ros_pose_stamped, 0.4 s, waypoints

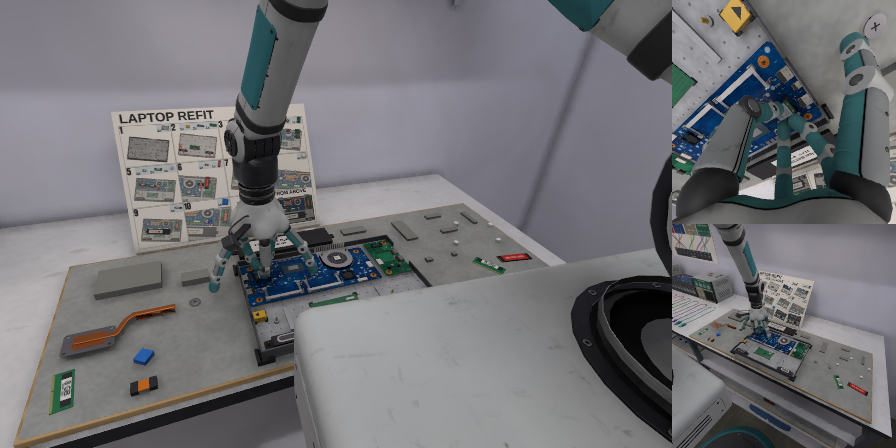R 576 194 50, 0 -1 -100, 100 5 0, 12, tips 0 -14 146, 91 -29 145, 8 11 146, -8 12 146, -90 -29 145. Base. Camera -2 248 501, 81 -27 -52, -29 -96 5
pose: {position: {x: 0.5756, y: 0.1945, z: 0.0500}, orientation: {x: 0.688, y: 0.726, z: -0.004, w: 0.001}}
gripper: {position: 0.0119}
thumb: {thumb_x: 0.0000, thumb_y: -0.0138, thumb_z: 0.1457}
index: {index_x: 0.0905, index_y: -0.0294, index_z: 0.1446}
middle: {middle_x: 0.0076, middle_y: 0.0115, middle_z: 0.1456}
ring: {ring_x: -0.0084, ring_y: 0.0115, ring_z: 0.1460}
little: {little_x: -0.0900, little_y: -0.0295, little_z: 0.1446}
base: {forward: 0.0000, left: 0.0000, turn_left: 0.000}

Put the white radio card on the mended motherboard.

pose: {position: {x: 0.5752, y: 0.1943, z: 0.0446}, orientation: {x: 0.684, y: 0.729, z: 0.000, w: -0.001}}
gripper: {position: 0.0000}
thumb: {thumb_x: 0.0000, thumb_y: -0.0097, thumb_z: 0.1436}
index: {index_x: 0.0903, index_y: -0.0292, index_z: 0.1447}
middle: {middle_x: 0.0067, middle_y: 0.0086, middle_z: 0.1443}
ring: {ring_x: -0.0063, ring_y: 0.0085, ring_z: 0.1441}
little: {little_x: -0.0895, little_y: -0.0296, little_z: 0.1444}
base: {forward: 0.0000, left: -0.0005, turn_left: 0.000}
